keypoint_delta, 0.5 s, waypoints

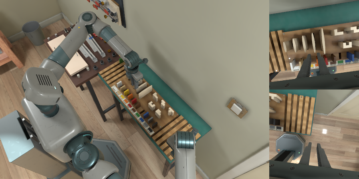R 141 1032 252, 0 100 0, 59 0 -81, 21. L -67 1103 730, 1 100 0, 60 0 -80, 23. Base. Camera 1200, -5 84 53, 100 6 0

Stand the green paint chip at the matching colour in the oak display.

R500500500500501500500500500 L430510693500501500499501500 B500500500
